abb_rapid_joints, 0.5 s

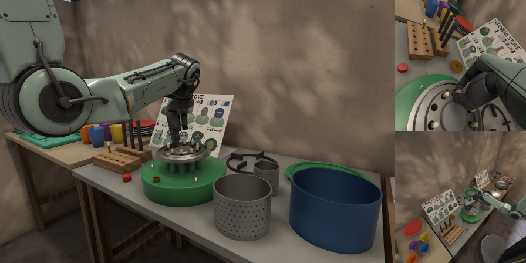R joints -12 0 104 27 -78 -46, 498 194 142, 0 0 -100, 52 85 0, 0, tips 20 42 148, 22 68 150, 8 54 76, -14 52 67. Torso joints 778. Base. Camera 51 -386 357, 67 70 -25, 72 -69 -3
MoveAbsJ [-12.0,0.1,103.9,26.6,-77.9,-46.2], vmax, fine, tool0;
g_MoveTo 0.0;
Set_thumb [20.0,42.4,148.2];
Set_index [22.2,67.5,149.9];
Set_middle [8.2,54.0,76.2];
Set_ring [-13.5,51.5,67.2];
Set_torso [778.1];
Set_base [0.0,0.0,0.0];

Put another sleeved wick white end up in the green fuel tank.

MoveAbsJ [-12.1,0.3,105.4,26.4,-79.5,-45.3], vmax, fine, tool0;
g_MoveTo 6.4;
Set_thumb [20.0,36.5,148.2];
Set_index [21.0,74.8,149.9];
Set_middle [8.2,53.2,76.8];
Set_ring [-13.5,50.7,67.8];
